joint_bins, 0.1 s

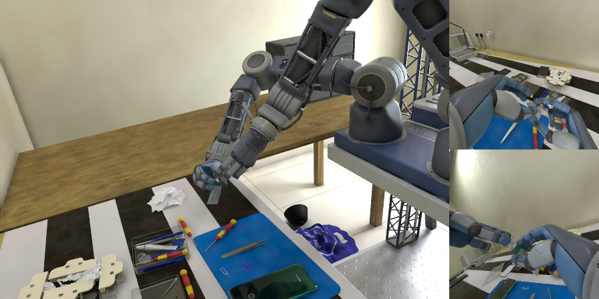R joints -117 -84 -124 107 -113 -44 90, 704 -101 821, -2 100 -5, 95 3 30, 16, tips 12 25 104, 20 54 105, 5 54 105, -8 36 47. L joints -12 32 28 124 67 -51 21, 693 -88 857, 56 -43 -71, -59 -81 2, 20, tips 12 -23 104, 20 -55 105, 5 -56 105, -8 -34 56. Torso joints 411. Camera 916 556 1225, -31 -85 -42, -91 39 -11

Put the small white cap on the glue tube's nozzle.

128 129 129 128 126 128 123 4 128 128 128 128 128 128 128 128 128 128 128 128 135 134 141 113 161 116 108 63 128 128 128 128 128 128 128 128 128 128 128 128 128
